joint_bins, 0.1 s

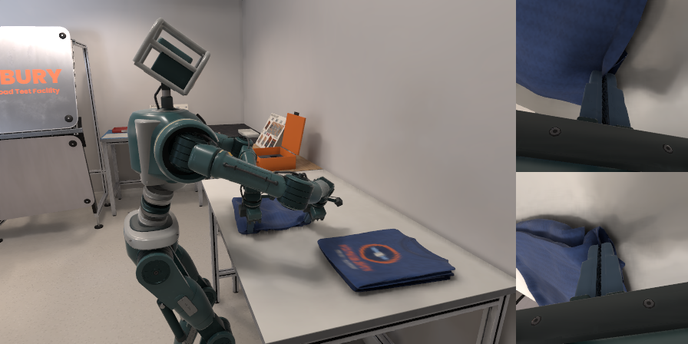R joints 68 35 -89 78 -78 52 38, 526 -80 30, 5 56 -82, -9 -82 -57, 2. L joints 74 -7 -106 94 -105 95 99, 290 -53 19, 3 30 -95, -9 -95 -30, 3. Torso joints 421. Base. Camera -105 -1127 581, 36 89 -28, 93 -37 -1

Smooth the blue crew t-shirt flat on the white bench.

128 128 128 128 128 128 128 10 128 128 128 128 128 128 128 12 128 128 128 128
